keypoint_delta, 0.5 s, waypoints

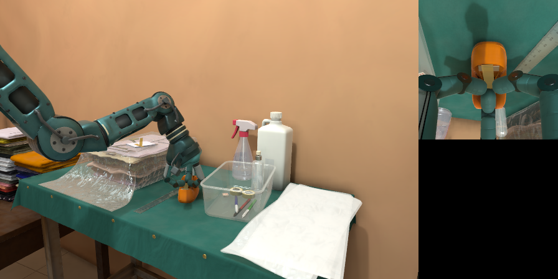R -61 309 844, 6 93 36, -78 -18 59, 5, tips 0 -11 136, 13 7 136, -5 3 134. Camera 351, 0 21 98, 100 0 0

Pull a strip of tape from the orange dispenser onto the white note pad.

R501495508494504487501507482t500503498i496498498m501500500
